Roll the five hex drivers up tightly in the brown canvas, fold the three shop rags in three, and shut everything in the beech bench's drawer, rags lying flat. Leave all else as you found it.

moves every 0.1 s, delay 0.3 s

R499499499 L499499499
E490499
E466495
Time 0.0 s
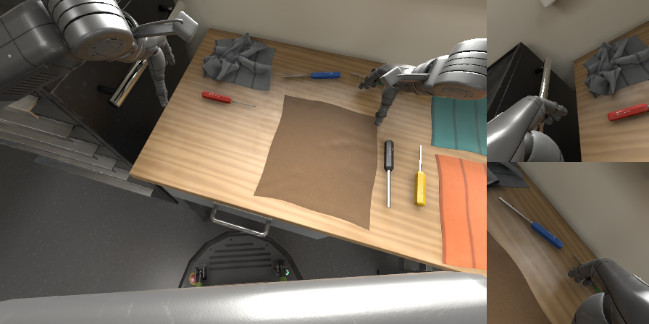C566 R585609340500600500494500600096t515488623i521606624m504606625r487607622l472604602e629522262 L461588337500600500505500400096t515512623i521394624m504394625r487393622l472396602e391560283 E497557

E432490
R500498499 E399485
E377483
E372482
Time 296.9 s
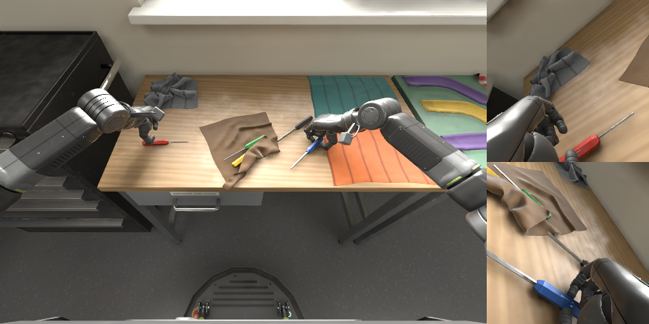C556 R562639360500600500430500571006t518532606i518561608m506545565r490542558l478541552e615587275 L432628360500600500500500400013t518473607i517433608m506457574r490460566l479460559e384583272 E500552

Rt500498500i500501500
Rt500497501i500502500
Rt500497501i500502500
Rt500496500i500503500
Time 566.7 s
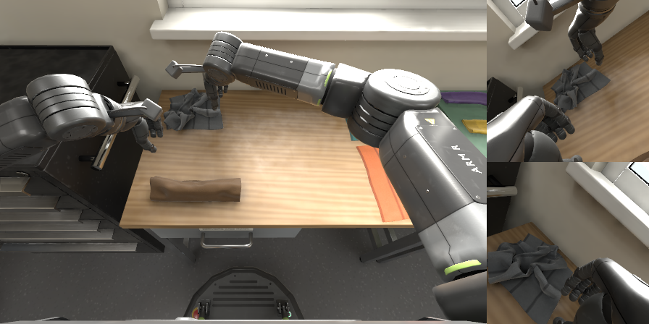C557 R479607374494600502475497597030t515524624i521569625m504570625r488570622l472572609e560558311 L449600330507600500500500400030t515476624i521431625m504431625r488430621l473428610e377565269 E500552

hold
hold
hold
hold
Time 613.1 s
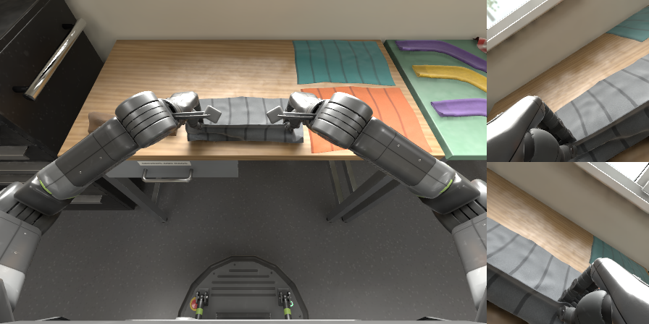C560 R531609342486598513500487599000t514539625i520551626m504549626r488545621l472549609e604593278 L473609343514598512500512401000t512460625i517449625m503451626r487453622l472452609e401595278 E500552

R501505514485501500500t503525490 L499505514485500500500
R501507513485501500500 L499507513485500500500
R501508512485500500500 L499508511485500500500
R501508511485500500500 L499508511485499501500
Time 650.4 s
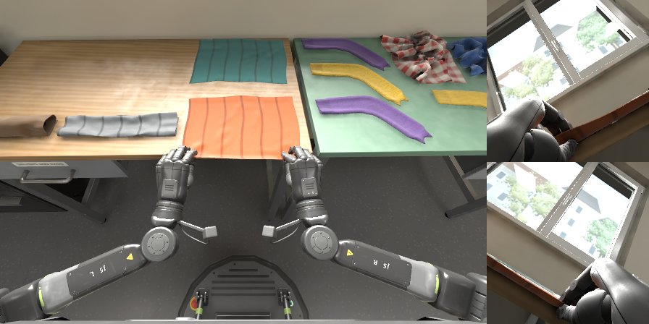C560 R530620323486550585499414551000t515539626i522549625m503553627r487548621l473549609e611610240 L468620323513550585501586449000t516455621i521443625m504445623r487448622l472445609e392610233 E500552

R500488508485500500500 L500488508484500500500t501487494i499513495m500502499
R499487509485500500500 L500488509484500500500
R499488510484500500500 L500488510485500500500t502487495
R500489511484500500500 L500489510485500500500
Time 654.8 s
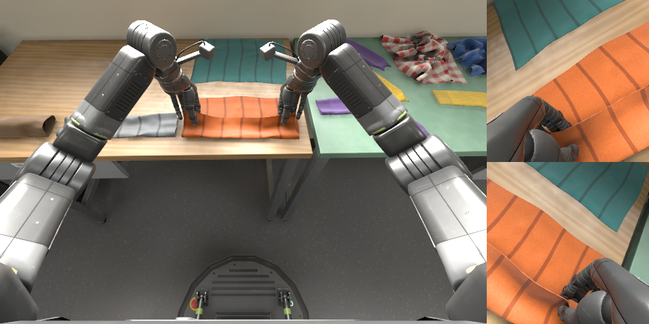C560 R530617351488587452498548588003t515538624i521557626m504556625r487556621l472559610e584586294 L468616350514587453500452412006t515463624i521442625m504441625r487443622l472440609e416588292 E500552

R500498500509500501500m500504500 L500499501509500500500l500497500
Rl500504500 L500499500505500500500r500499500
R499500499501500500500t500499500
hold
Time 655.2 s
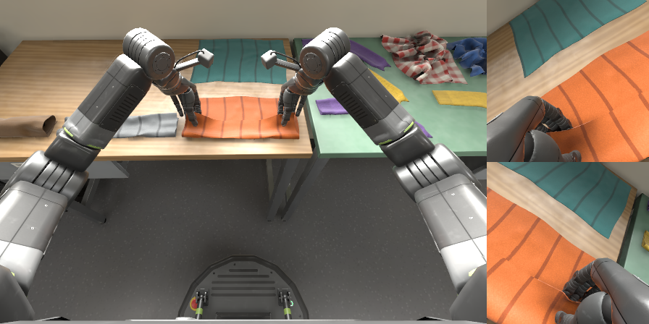C560 R530617352487594467498533595018t515530624i521563625m504563625r487564621l473566609e589589291 L468616352514594468500468405019t515470624i521436625m504436625r487435622l473433609e411590288 E500552

R500499499
hold
R500499500501500500500t500498500i500502500m500503500r500502500l500502500 Lt500503500i500498500m500498500r500498500l500498500
R501499503506500500500e506500498 L500499502506500500500
R501499506513500500500t500498500i500502500r500502500l500502500 L500500506513500500500
R501499507516500500500t500497500i500503500m500502500r500503500l500502500 L499500507515500501500t500502500i500497500m500498500r500498500l500498500
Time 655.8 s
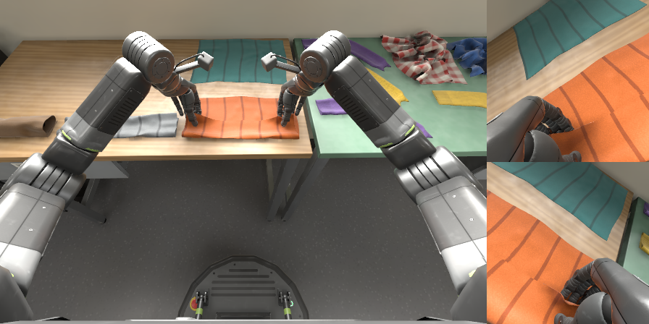C560 R530617352487594468498532595020t515529624i521564625m504564625r487565621l473567609e589589290 L468616352514594469500469405020t515470624i521436625m504435625r487435622l472433609e411590288 E500552

R499500507517500501500i500502500r500502500l500502500 L499500507515500500500i500498500m500498500
R500501507515500501500 L500501507513500500500
R500501506512500501500 L500502507512500500500
R500500507508500500500 L501501507509500500500
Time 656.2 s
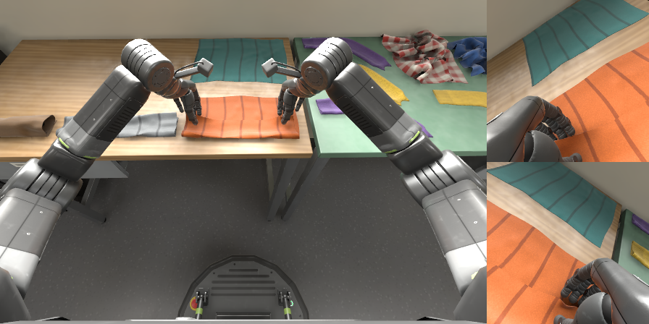C560 R530617355488598483498517599026t515527624i521567625m504567625r487568621l473569609e592590288 L468616354514598483501483401025t515473624i521433625m504433625r487433622l472431609e409592285 E500552

R500500508505500500500 L500500507506500500500
R500499508 L500499508
R500499508 L500500508
R500499508 L500499508
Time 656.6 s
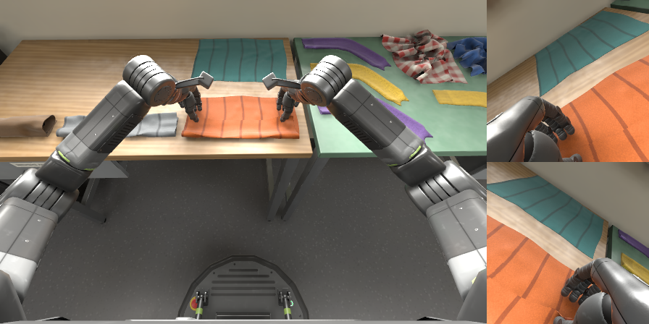C560 R530617360487599501497499600028t515525624i521568625m504568625r487569621l473571609e595593285 L468617359514599501500501400027t515474624i521432625m504432625r487432622l472430609e407595282 E500552

R500499508 L500498508
R500494506 L500494506
R500488503 L500489503
R500482496 L500483496
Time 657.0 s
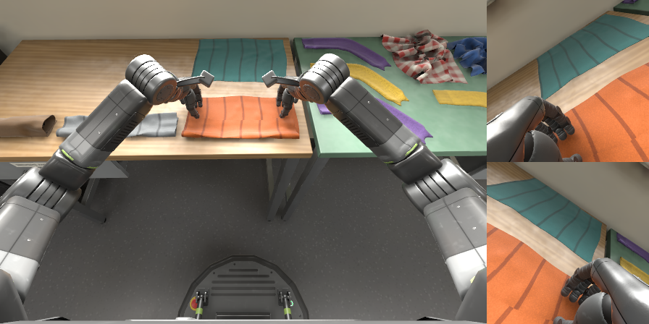C560 R530618363487599502497498600028t515525624i521568625m504568625r487569621l473571609e593592286 L468618362514599502500502400027t515474624i521432625m504432625r487432622l472430609e408595283 E500552

R500479489 L500479489
R500485489 L500484490
L500493495
R500499499
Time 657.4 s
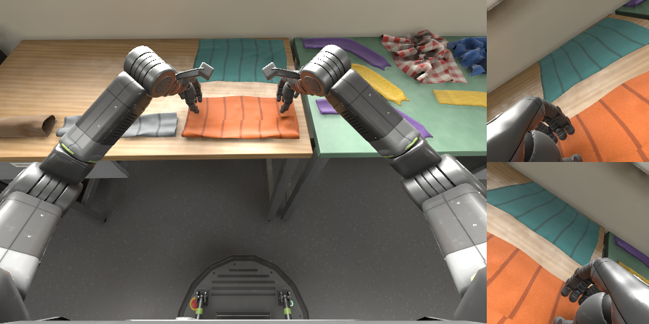C560 R530612363486599502497497600028t515525624i521568625m504568625r487569621l473571609e593590287 L468613363514599502500502400027t515474624i521432625m504432625r487432622l472430609e408592284 E500552

hold
Rt500498500i500502500m500502500r500502500l500502500 Lt500502500i500498500m500498500r500498500l500498500
R500498497t500492500i500508500m500508500r500508500l500508500 L500498497t500508500i500492500m500492500r500492500l500492500
R500499494t500487500i500513500m500513500r500512500l500513500 L500499494t500513500i500487500m500487500r500488500l501490500
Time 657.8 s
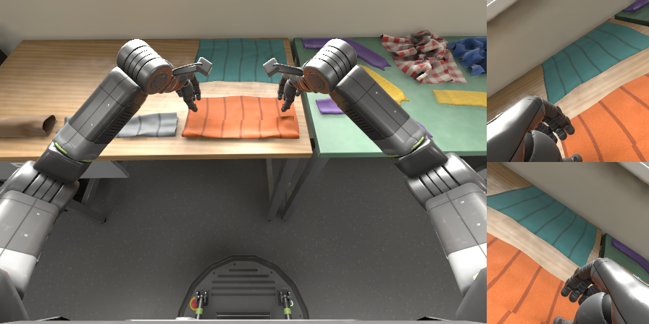C560 R530610362487599502497498600028t515525624i521568625m504568625r487569621l473571609e594590287 L468610361514599502500502400027t515474624i521432625m504432625r487432622l472430609e408592284 E500552

R500500489499501500500t500484500i500516500m500516500r500516500l500516500 L500500489499500500500t500517500i500484500m500484500r500484500l500484500
R501500485t500486500i500513500m500513500r500514500l500513499 L500500485498499500500t500514500i500487500m500487500r500486500l500487499
R501500482498500500500e507500495 L501500483
R501501481498500500500e507500495 L501501482498500500500l500498499
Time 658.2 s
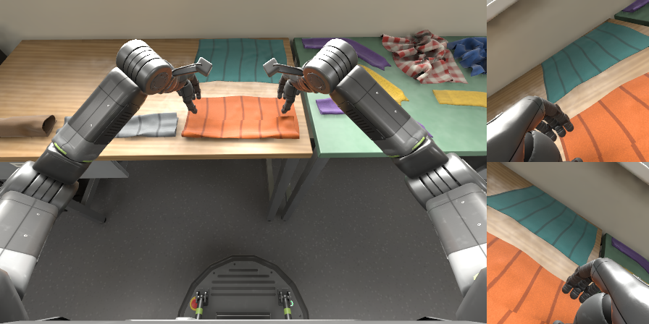C560 R530610361487599502497498600044t515518624i521576625m504576625r487576621l472579609e594590287 L468610360514599502500502400042t515481624i521424625m504424626r487424622l472422610e407592284 E500552

R500501481498500500500 L501501482
R500501481498500500500 L500500482498500500500e493500495
R500500481498500500500 L500501482498500500500
R500501481498500500500 L501501482498500500500
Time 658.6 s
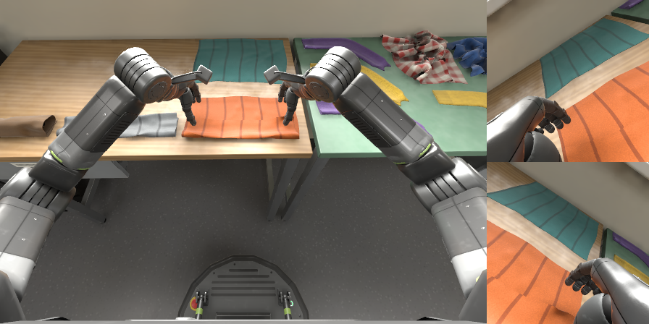C560 R530611353486599500498500600070t515504624i521589625m504589625r487590621l472592608e597591284 L468611353514599499501499400069t514495624i521411625m504411626r487410622l473412609e405594281 E500552

R500501481498500500500 L501501482498500500500
R501500482498500500500 L501500483
R501502483498501500500 L501501484499500500500
R500503486 L500503487498500500500
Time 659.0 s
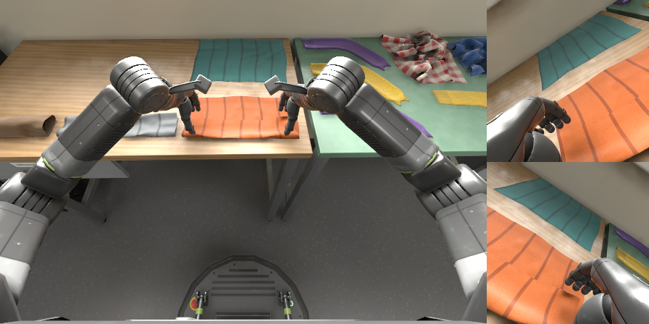C560 R530612345486599497498503600070t514504624i521589625m504589625r487590621l472592608e599593282 L468612345514599497501497400069t514495624i521411625m504411626r487410622l473412610e403595279 E500552

R500505490499500500500 L500505491
R500506495 L500506495
R500507497 L500508496
R500507497 L500507497
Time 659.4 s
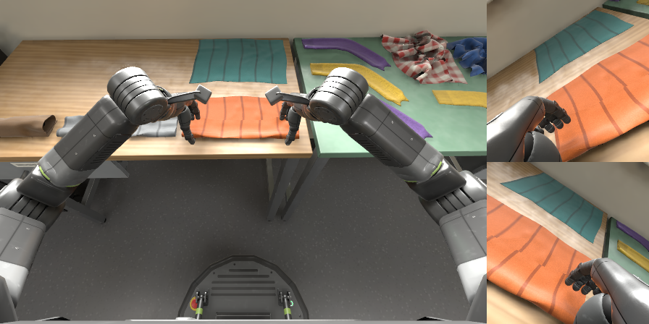C560 R530613339486599495499505600070t514504624i521589625m504589625r487590621l472592608e601594279 L468613340514599495501495400069t514495624i521411625m504411626r487410622l473412610e401596277 E500552

R500506498 L500505498
R500503498 L500503498
R500501499
hold
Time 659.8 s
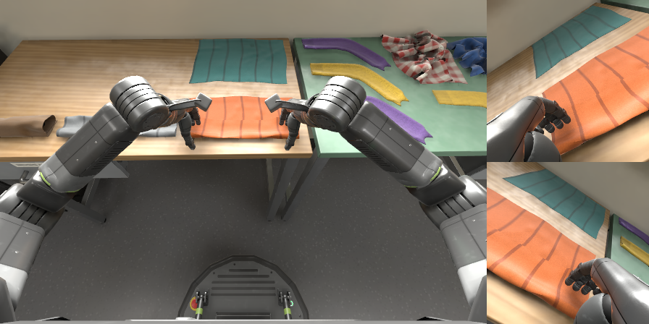C560 R530616338486599495499505600070t514504624i521589625m504589625r487590621l472592608e601595278 L468616338514599495501495400069t514495624i521411625m504411626r487410622l473412610e401597275 E500552

hold
R500499499
R500500497 L501500497
R500501494 L501501494
R500501490 L500501489
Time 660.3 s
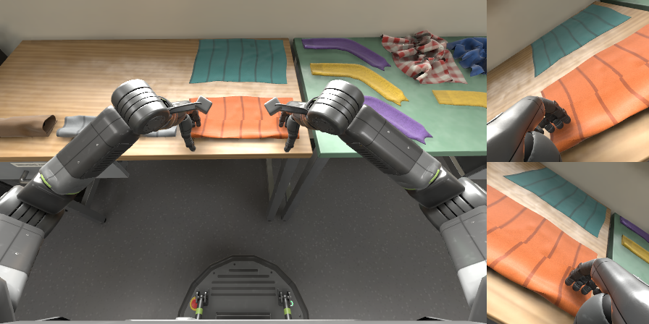C560 R530617338486599495499505600070t514504624i521589625m504589625r487590621l472592608e601596278 L468617338514599495501494400069t514495624i521411625m504411626r487410622l473412610e401597274 E500552

R501501486501500500500 L500501485501499500500
R501503483503500500500 L500502481503499500500
R500504482504500500500 L500502480505500501500
R500504482507500500500 L500503481507500501500m500501500
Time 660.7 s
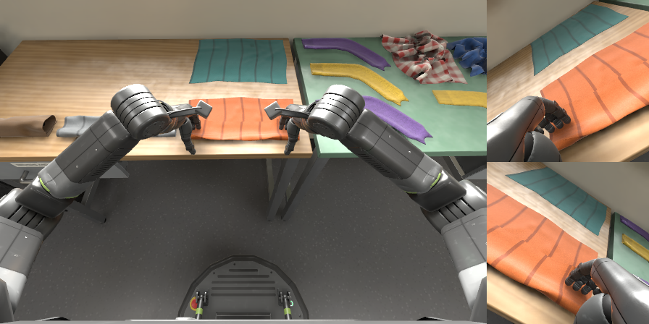C560 R530618335486599495499505600071t514504624i521589625m504590625r487590621l472592608e602596277 L468617335514599495501495400069t514495624i521411625m504410625r487410622l473412610e400598273 E500552

R500504483509500501500 L501504482509500500500
R500505483510500501500 L501504483511500500500
R500505483511500500500 L500504484512500500500
R500505484512500500500m500498501 L500504485512500500500
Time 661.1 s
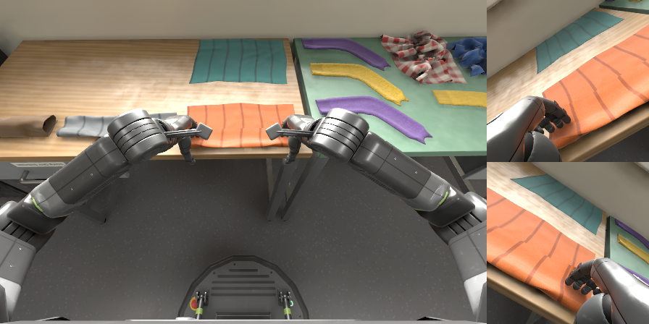C560 R530619328486599506499494600071t514504624i521589625m504591625r487590621l472592608e606599270 L469619327514599506502506400070t514495624i521411625m504410625r487410622l473412610e396601266 E500552

R500505485512500500500m500497501 L500505485512500500500m500502500
R500505486511500500500 L501505487511500500500m500501500
R500505488509500500500 L500504489509500500500
R500504492506500500500 L500503492506500500500
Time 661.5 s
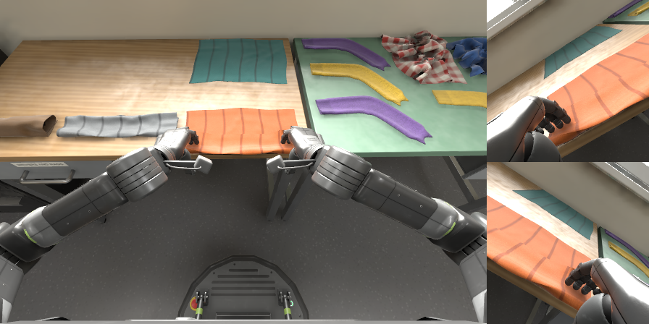C560 R530621322486596523499476597071t514504624i521589625m504591626r487590621l472592608e610602261 L469621322514596524502524403069t514495624i521411625m504410625r487410622l473412610e392603256 E500552

R500504495504500500500m501497500 L500502495504500501500
L501502498
L501501499
Rm500496499
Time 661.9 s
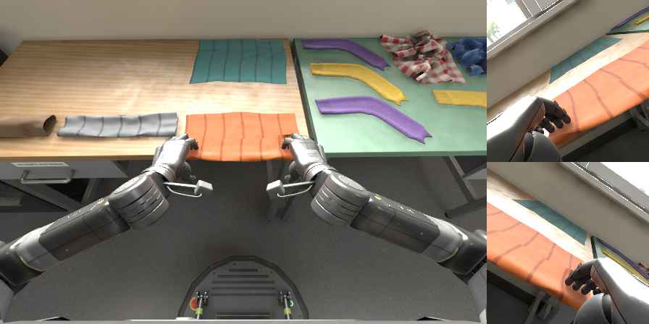C560 R530622319486593534499466594071t514504624i521589625m504590626r487590621l472592608e611604255 L469622319513593534502534406070t514495624i521411625m504410625r487410622l473412610e391605250 E500552

Rm499495499
hold
Lm500502500
hold
Lm500503500
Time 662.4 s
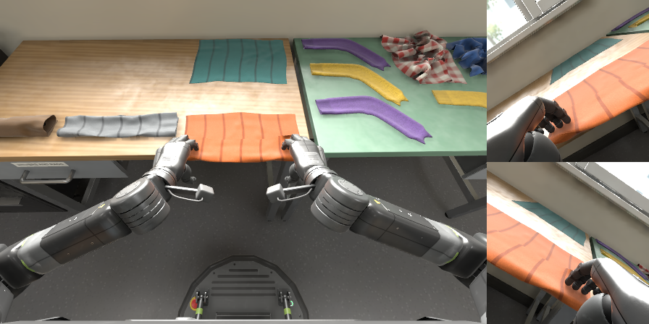C560 R530622319486593534499465594071t514504624i521589625m504589625r487590621l472592608e611604255 L469622318513593534502534406070t514495624i521411625m504410625r487410622l473412610e391605250 E500552

hold
R500501500501500500500t501501500m500498501r500497500l500498501 L500500500501501500500t501498500i500502500m500504500r500502500l500498499
R500503501504500500500t501506500i500497500r500493500l500494501 L500501501505501500500t501495500m500501500r500506500l500502500
R500504501507500500500t500503500m500497500r500497500l500497501 L500503501508500500500t500499500i500501500r500501500l499500500
R500504501509500500500t500504500m500498500r500496500l500496500 L500503501509500500500t500499500i500501500m500501500r500503500l499499499
R500504502510500500500t499500500m500499500r500499500 L500502502510500500500t500494500i500504500m500502500r500505500l499500499
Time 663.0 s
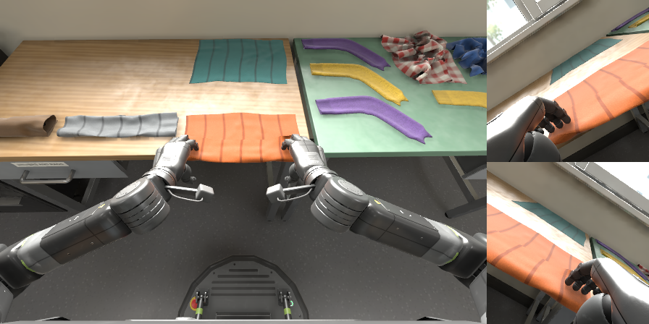C560 R530622319486592536499464593070t515504624i521589625m504589625r487588621l472590609e611604254 L469622319513592536501536407068t515494624i521412625m504411625r487411622l473413610e391605249 E500552

R500503503510500500500t500501500i500499500r500497500 L500502502510500500500t500497500i500503500m500503500r500503500l499496499
R500503502510500501500t500506500i500496500m500498500r500497500l500498500 L500502502510500500500t500496500i500505500m500505500r500503500l499497498
R500502502510500501500t500503500i500497500m500497500r500498500l500499500 L500502502510500500500m500505500l499496498
R500502502510500500500t500504500i500495500m500495500r500497500l500498500 L500502502510500500500t500497500i500504500m500505500r500504500l500498499
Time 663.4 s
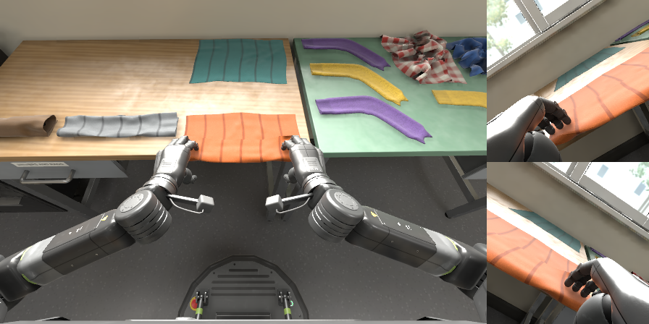C560 R530623320486587548499451587064t515508624i521586625m504587625r487585621l472585609e612606249 L469623320513587548501549413061t515490624i521415625m504413625r487416622l473418611e390607243 E500552

R500502502509500500500m500495500 L500501502510500500500i500501500m500501500r500505500l499499498
R500502502509500500500t500504500i500495500m500495500r500496500l500497500 L500501502510500500500t500493500i500503500m500501500r500505500l499504498e501502493
R500502502510500500500t500501500i500499500m500499500r500496500l500496500 L500501502510500500500t500498500i500503500m500503500r500502500l499496498
R500502502510500500500t500506500i500497500m500499500r500495500l500495500e500501494 L500501502510500500500t500498500i500502500m500502500r500503500l500499499
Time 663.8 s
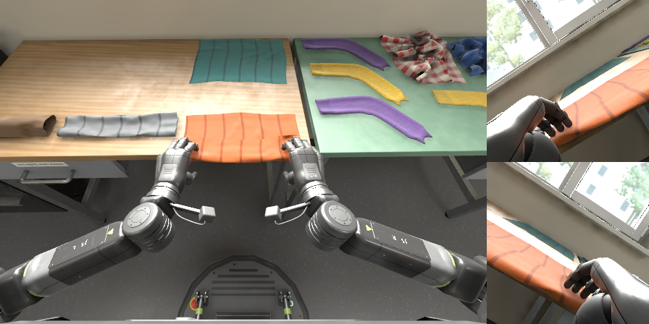C560 R530624322486579560499439579055t515512624i521581625m504583625r487581621l472583609e612608244 L469624321513579561501561421053t515487624i521420625m504418625r487419622l473417611e391608239 E500552

R500501502510500501500t500502500i500497500m500497500r500498500l500498500 L500502502509500500500t500501500r500501500l500501500
R500501503510500501500t500504500i500495500m500495500r500497500l500498500 L500502502510500500500t500496500i500505500m500505500r500503500l500506500
R500502502510500500500t500503500m500495500r500498500 L500501502510500500500l500506500
R500501502510500500500t500504500i500496500m500495500r500496500l500497500 L500500502510500500500t500496500i500505500m500505500r500504500l500505500
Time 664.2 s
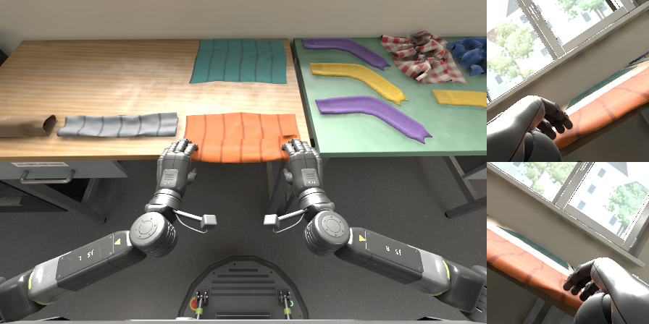C560 R530624323486571569499430571049t515515624i521578625m504580625r487577621l472578609e611608242 L469624322513570570501571429047t515484624i521422625m504420625r487423622l472416609e391609236 E500552

R500500502510500500500t500501500i500499500m500499500r500495500l500496500 L500501502510500500500t499500500i500501500m499500500r500504500l500506500
R500500502509500500500t500506499i500496499m500499499r500494500l500494500 L500501502510500500500t500495500i500503500m500501500r500505500l500506500
R500501502509500500500t500503500i500497500m500497500r500498500l500498500 L500500502510500500500t500498500i500503500m500503500r500503500l500503500
R500500502509500500500t500502500i500499500m500499500r500497500l500497500 L500499502508500500500t500495500i500505500m500505500r500504500l500503500
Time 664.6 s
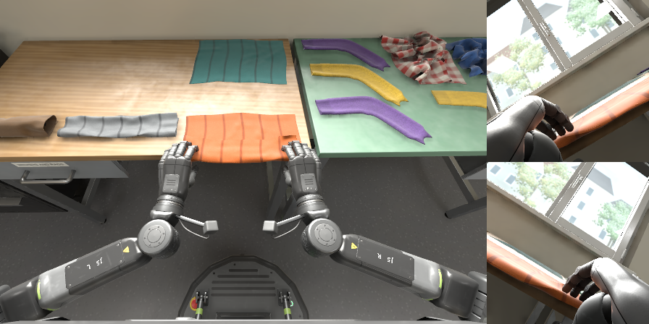C560 R530625324485559579499420560039t515520624i521573625m504575625r487574621l472576609e610610239 L469624323512559579501580440039t515480624i521427625m504425625r487426622l472423609e392610234 E500552

R500498501t500499500r500499500l500499500 L500498501505500500500t500496500m500505500
R500496500t500504500i500495500m500496500r500495500l500496500 L500497500t500495500i500505500m500505500r500504500l500505500
R500496499i500496500 L500497499t500496500m500505500
R500497499t500504500i500495500m500493500r500495500l500495500 L500497499t500495500i500505500m500505500r500504500l500505500
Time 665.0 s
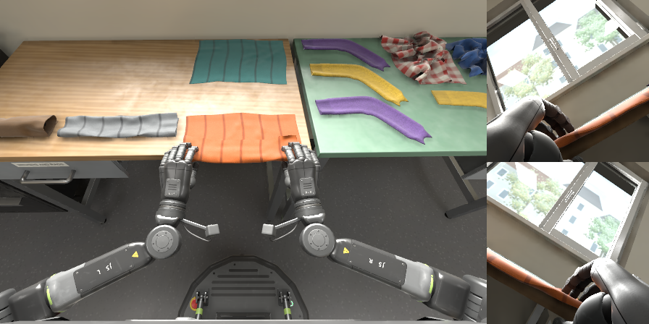C560 R530624325485547587499412548033t515523624i521570625m504572625r487569622l472571609e609611238 L469624324512547587500588452030t515476624i521432625m504429625r487432622l472429609e394612233 E500552

R501497499t500504500i500495500 L500497499t500496500m500505500
R501497499t500504500m500495500r500495500l500495500 L500497499t500496499m500501500r500506500l500505500
R500497499t500504500i500495500m500495500 L500497498t499500500m500501500r500503500e498499502
R500497499t499504500i500495500m500495500r500495500l501495500 L500497498t500496500i500505500m500505500r500505500l501504500e498499502
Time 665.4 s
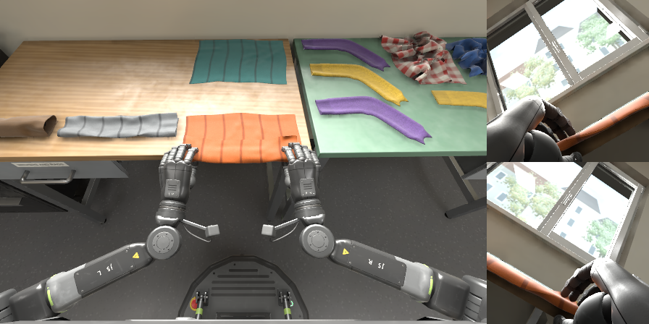C560 R530623324485547587499412548024t515527624i521565625m504567625r487564622l472566609e609611238 L469623324513546588500588453019t515470625i521437626m504435625r487436622l472435609e394612233 E500552

R500496499t499504500i500495500m500495500 L500496499r500503500e499499501
R500496499t500504500i500495500m500495500r500494500l500494500 L500496499t500495500i500506500m500505500r500506500l500505500e500499500
R500497499t500504500i500495500m500495500r500494500l500494500 L500497499t500496500i500506500m500505500r500506500l500505500
R500498499t500504500i500494500m500495500r500494500l500494500 L500498499t500496500i500506500m500505500r500506500l500505500
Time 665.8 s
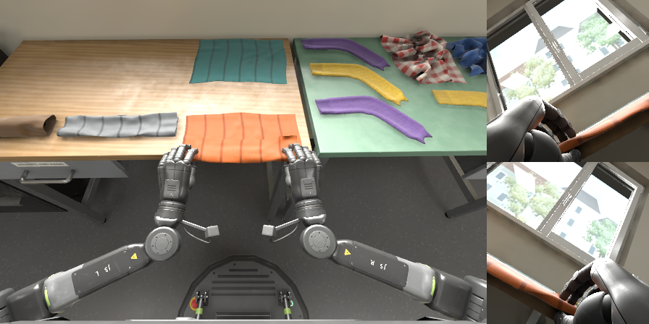C560 R530622324485547587499412548012t515533624i521559625m504560625r487559622l472560609e610611238 L469621323513546588500588453011t515467624i521441626m504440625r487442622l472440609e393611233 E500552

Rt500504500i500494500m500495500r500494500l500494500 Lt500496500i500506499m500506500r500506500l500505500
Rt500505500i500494499m500495500r500494500l500495500 Lt500495500i500507498m500506500r500506499l500505500
Rt500506500i500494499m500494500 Lt500494499m500506499l500505500
Rt500507499m500493499 Lt500493499i500503499m500502499
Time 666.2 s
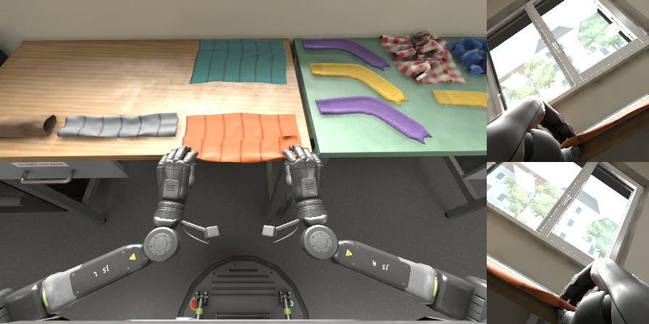C560 R530621323485547587499412548002t515537624i521553626m504554625r487552622l472553610e610611238 L469620323512546588500588453001t515463625i521447626m504446626r487448622l472446609e393611233 E500552

Rt501509498i500494498m500496498 Lt501488496i500506498m501504498
Rt502516494i499490496m500494496 Lt501482494i499510497m501506497
Rt502522492i498487495m501492496 Lt502479491i499513495m501507496
Rt502521492i498487495m501492496 Lt502479492
